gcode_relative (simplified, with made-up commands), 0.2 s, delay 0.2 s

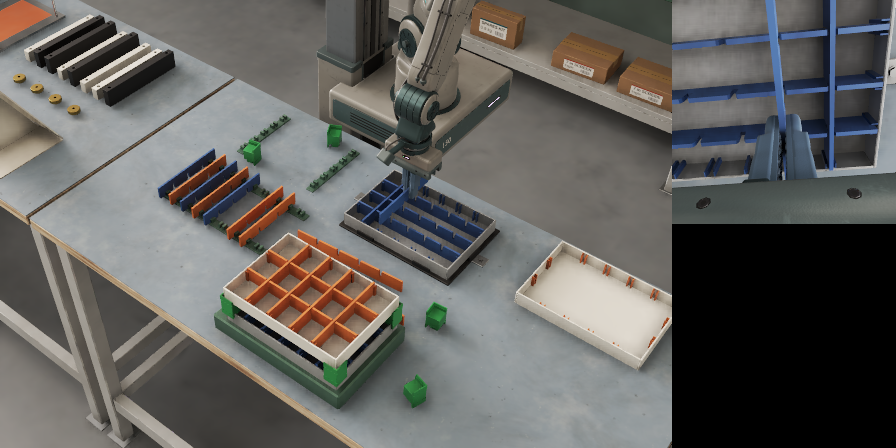R 232 -295 69, 0 0 -100, -100 -1 0, 3. Base. Camera 1010 -1481 1345, -46 55 -70, 77 63 0

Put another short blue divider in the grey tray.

G91 G1 X-0.4 Y0.0 Z-6.8 A0.0 B0.0 C0.0 S0.0
